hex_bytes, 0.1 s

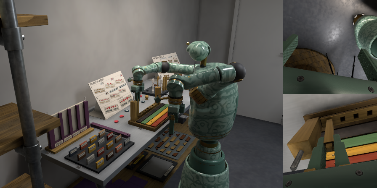R -24 669 1669, -1 100 1, 52 0 85, 15. L 159 564 1078, 0 100 -1, 29 1 96, 110. Base. Camera 839, 0 35 94, 100 0 0

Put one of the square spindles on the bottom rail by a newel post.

8027FF807800800800C3F800800800800800800000800800800
